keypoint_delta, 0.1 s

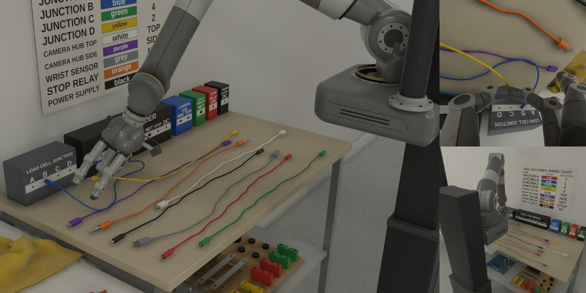R -279 688 1371, -43 91 -1, -33 -17 -93, 0, tips 0 -17 159, 30 95 176, 0 1 159, -30 94 176. Base. Camera 761, 1 40 92, 100 -3 0

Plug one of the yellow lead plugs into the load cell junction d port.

R470507505506500520498500524t500510494i500500500m500488492 B500500500
